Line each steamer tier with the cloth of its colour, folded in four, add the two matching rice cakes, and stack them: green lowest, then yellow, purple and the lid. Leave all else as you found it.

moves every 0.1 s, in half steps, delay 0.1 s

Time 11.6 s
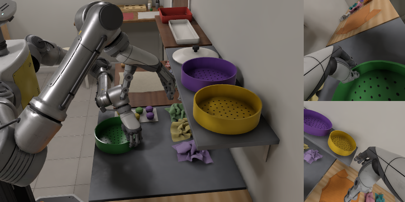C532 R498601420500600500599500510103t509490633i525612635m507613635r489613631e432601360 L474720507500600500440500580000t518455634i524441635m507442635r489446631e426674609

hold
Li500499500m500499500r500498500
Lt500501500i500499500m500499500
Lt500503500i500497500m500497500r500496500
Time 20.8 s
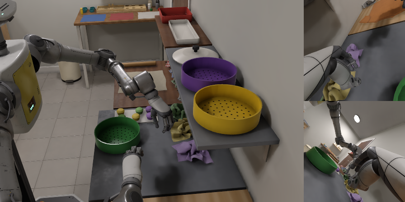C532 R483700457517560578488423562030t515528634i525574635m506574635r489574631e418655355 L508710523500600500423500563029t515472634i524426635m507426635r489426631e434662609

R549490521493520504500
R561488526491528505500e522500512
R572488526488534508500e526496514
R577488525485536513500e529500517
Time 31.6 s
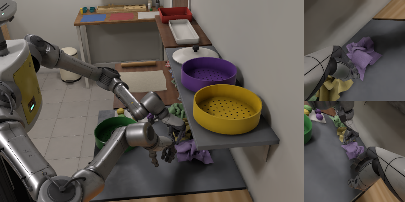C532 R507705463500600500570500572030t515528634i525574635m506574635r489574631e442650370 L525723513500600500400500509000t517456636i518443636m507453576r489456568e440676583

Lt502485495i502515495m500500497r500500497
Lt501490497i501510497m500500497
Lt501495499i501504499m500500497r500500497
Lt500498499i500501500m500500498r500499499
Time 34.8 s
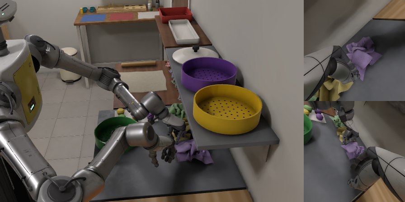C532 R507705463500600500570500572030t515528634i525574635m506574635r489574631e442650370 L525723513500600500400500509000t517459635i519446635m507453579r489456571e440676583

hold
hold
hold
hold
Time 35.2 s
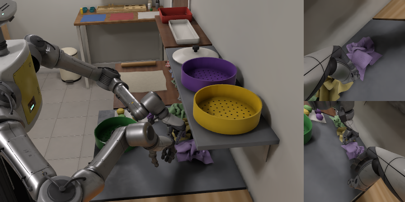C532 R507705463500600500570500572030t515528634i525574635m506574635r489574631e442650370 L525723513500600500400500509000t517459635i519446635m507453579r489456571e440676583

hold
hold
L497508500t501497499i500497501
L499516499t500501499i499493501
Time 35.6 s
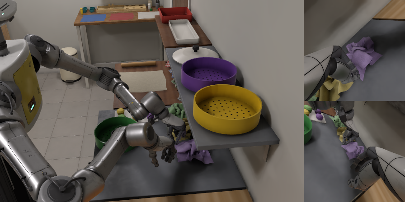C532 R507705463500600500570500572030t515528634i525574635m506574635r489574631e442650370 L525723513500600500400500509000t517459635i519446635m507453579r489456571e440676583

L499518499t499506499i498488501m500500501r500500501
L499514501t498509499i498487500
L499510501t499507500i499491499
L497506503
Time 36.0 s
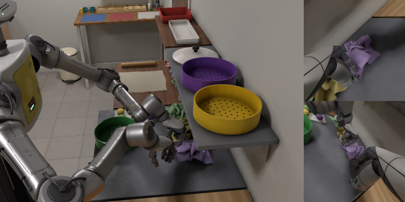C532 R507705463500600500570500572030t515528634i525574635m506574635r489574631e442650370 L525727512500600500400500509003t516465634i518437635m507453580r489456571e440678582

hold
Lt500500501i499497500
L500506503t501494499i500504499m500500499r500500499
Lt503487496i502512496m500500496r500500497
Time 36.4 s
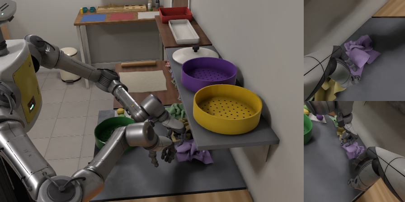C532 R507705463500600500570500572030t515528634i525574635m506574635r489574631e442650370 L525727512500600500400500509005t516465634i517435635m507453580r489456571e440678582

Lt504479493i503519493
Lt501484495i502514495m500500496r500500497
L497500503t500492497i501507497m500500497r500500497
Lt500494498i501505498m500500497r500500497
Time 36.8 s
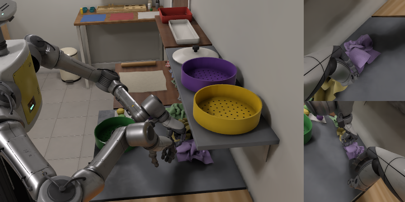C532 R507705463500600500570500572030t515528634i525574635m506574635r489574631e442650370 L525727512500600500400500509000t518455631i518444632m507453576r489456568e440678581

Lt499497499i500503499m500500497r500500497
L491500502t499500500i500500501m500500497r500499497
L487500504t499502501i500498501m500500497r500499497
L486502505t499503501i500497501m500499497
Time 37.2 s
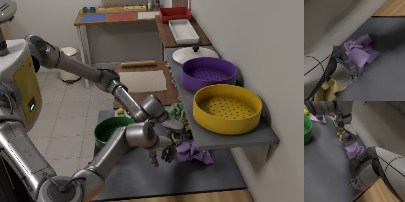C532 R507705463500600500570500572030t515528634i525574635m506574635r489574631e442650370 L524727513500600500400500509000t518457632i518443633m507453572r489455564e439679582

L486502505t499503501i499497501m500499500r500499500
L484502503t499503501i499497501m500500502r500500502
L484502503t499503501i499497501m500501504r500500503
L486504505t499503501m500501504r500501503
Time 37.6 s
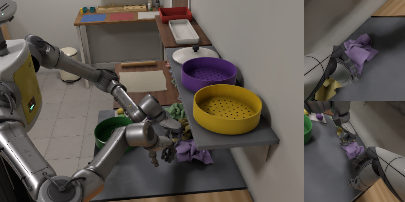C532 R507705463500600500570500572030t515528634i525574635m506574635r489574631e442650370 L522727513501600500400501509000t517459633i518440634m507452572r489455564e438679583

L486504505m499500503r500501503
L484504503i500498501m499500503
L484504503r500500502
L484504506m500500502
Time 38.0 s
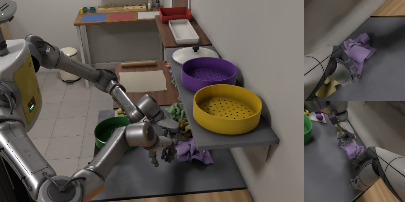C532 R507705463500600500570500572030t515528634i525574635m506574635r489574631e442650370 L520727513501600500400501509000t517460633i517438635m507453576r489456567e437680584

L484506506t500502500r500500502
L486506505m500500501
L484506503m500500501
L483506505t500501501
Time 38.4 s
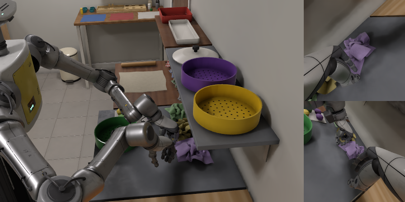C532 R507705463500600500570500572030t515528634i525574635m506574635r489574631e442650370 L517727514501600500400501509001t517462633i517437635m507453577r489456569e436681586

L484506503
L490506504
hold
hold
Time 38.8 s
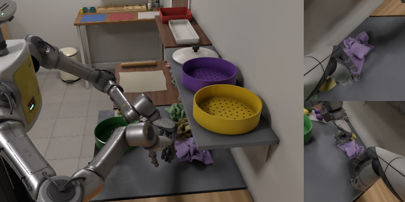C532 R507705463500600500570500572030t515528634i525574635m506574635r489574631e442650370 L515727514501600500400501509001t517462634i517437635m507453578r489456569e434682587

L497498503m500500501
L497492503i500499500r500500501
L500486500t499502500i499498500m500500502
L503486500r500500502
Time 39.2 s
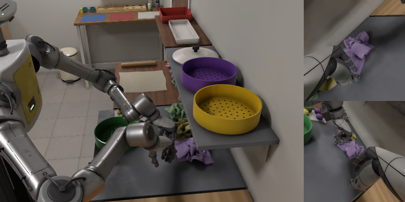C532 R507705463500600500570500572030t515528634i525574635m506574635r489574631e442650370 L515726514500600500400500509002t516463634i517436635m507453579r489456570e435681587

L504490499500502500500t499505500i499495500
L506496500t500502500i500498500e510488499
L509498498500504500500t499504500i499495500
L511498498500504500500t500501500i500498500
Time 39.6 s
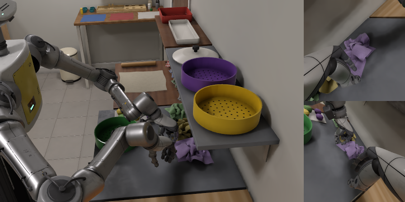C532 R507705463500600500570500572030t515528634i525574635m506574635r489574631e442650370 L517725514500600500401500510007t516466634i517433635m507453580r489456572e436680587

L511496498500504500500t499505500i499495500
L511498498499504499500t500502500i500498500
L510498496499504499500t499505500i499495500
L509498498500504500500t500501500i500498500
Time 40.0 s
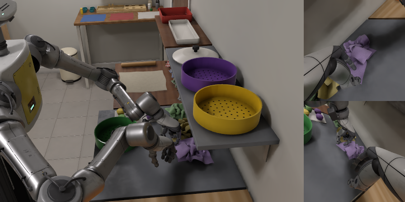C532 R507705463500600500570500572030t515528634i525574635m506574635r489574631e442650370 L520725513500600500401500514012t515470634i516429635m507453580r489456572e438678586

L509498498t499504500i500495500
L506498497500504500500t499505500i500495500
L501500499
L501502501
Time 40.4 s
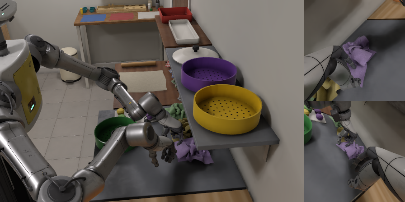C532 R507705463500600500570500572030t515528634i525574635m506574635r489574631e442650370 L522725512500600500401500516020t514474634i516424635m507453580r489456572e439677585

L499504501
L499506501
L499510501
L499510501
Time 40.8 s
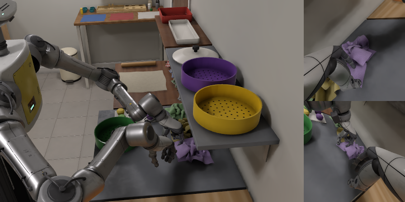C532 R507705463500600500570500572030t515528634i525574635m506574635r489574631e442650370 L522726512500600500401500516022t514476634i516423635m507453580r489456572e439678584

L499506501
hold
hold
Lt500498500
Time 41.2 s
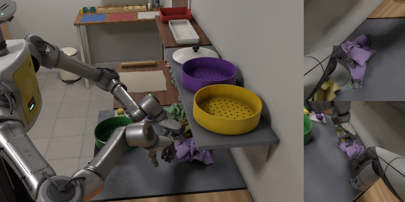C532 R506705463500600500570500572030t515528634i525574635m506574635r489574631e442650370 L522727512500600500401500516022t514477634i516423635m507453580r489456572e439678584

Lt501490498i501506499m500500499r500500499
Lt502483496i502513497m500500496r500500497
Lt502477494i502520495
Lt502478493i503521493m500500497r500500497
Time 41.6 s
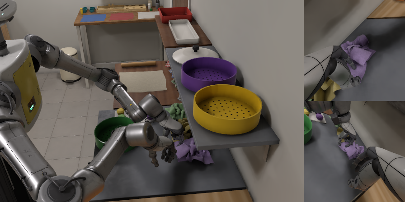C532 R507705463500600500570500572030t515528634i525574635m506574635r489574631e442650370 L522727512500600500401500516007t516465632i518431633m507453578r489456570e439678584

Lt501485495i502515495m500500497r500500497
Lt499494499i500506499m500500497r500500497
Lt499497500i500503500m500500497r500500497
Lt499496500i500504500m500500497r500500497
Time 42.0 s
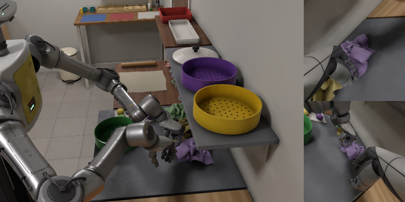C532 R507705463500600500570500572030t515528634i525574635m506574635r489574631e442650370 L522727512500600500401500516000t518455630i518442631m507453574r489456566e439678584

Lt499496499i501503499m500500497r500499497
Lt499493498i501506498m500500497r500499497
Lt499495498i501505498m500500497r500499497
Lt499498500i500502500m500499497r500499498
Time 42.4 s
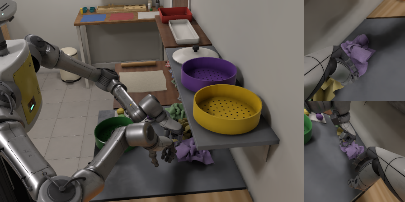C532 R507705463500600500570500572030t515528634i525574635m506574635r489574631e442650370 L522727512500600500401500516000t518454631i519442632m507453570r489455562e439678584

Lt498502501i499499501
Lt498503502i499497502m500499499r500499499
Lt499504502i499496502m500500501r500499500
Lt498504502m500500502r500500502
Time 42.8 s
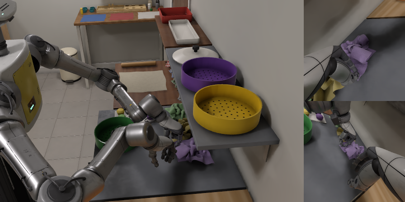C532 R507705463500600500570500572030t515528634i525574635m506574635r489574631e442650370 L522727512500600500401500516000t518456632i518441633m507452568r489454561e439678584

Lm500501504r500501503
Li499497501m500501504r500502504
Lt499503501m500501505r500501504
Lt499501501i500499501m500500504r500501504
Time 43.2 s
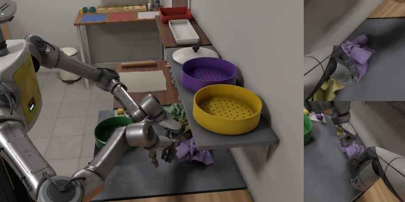C532 R507705463500600500570500572030t515528634i525574635m506574635r489574631e442650370 L522727512500600500401500516000t517457633i517439634m507453572r489455564e439678584

Lt500493498i501507498r500500502
Lt501483493i503517493m500499499r500500499
Lt502477490i504523490m500500497r500500497
Lt502480491
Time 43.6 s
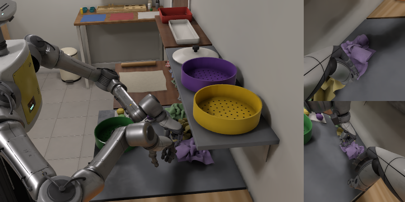C532 R507705463500600500570500572030t515528634i525574635m506574635r489574631e442650370 L522727512500600500401500516000t518453632i518443633m507452574r489456566e439678584

L496498501t502480491i504519491m500500497r500499497
L494492503t502479491i503520490m500500497r500499497
L494488503t502479490m500500497
L494484503t502479490m500499497r500499498
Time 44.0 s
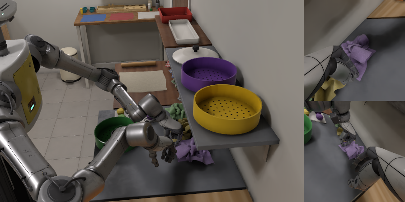C532 R507705463500600500570500572030t515528634i525574635m506574635r489574631e442650370 L522726512500600500401500516000t518453632i518443633m507453570r489455562e438678584

L494482503t502479490i504521490
L493482504t499505502i498495502m499501511r500502510
L493482504t499502502i499498502
L494482503i500500502
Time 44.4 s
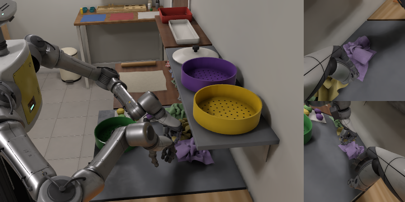C532 R507705463500600500570500572030t515528634i525574635m506574635r489574631e442650370 L521723512500600500401500516000t518454633i518441635m507453574r489456566e439677585

L496486501t500498501i500503501m500499503
Lt500499500i501505499
L497498503t501488496i502514495m500500499r500500499
Lt503477490i505524489m500500496r500500497
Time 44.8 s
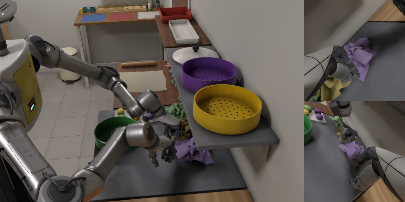C532 R507705463500600500570500572030t515528634i525574635m506574635r489574631e442650370 L520721512500600500401500516000t517456635i518442636m507453580r489456571e439677586

Lt502484494i503516494
Lt501494498i501506498m500500497r500500497
L500498503500498500500t501496498i501504498
L504498502500492500500t500501499i500500499m500500501r500500501
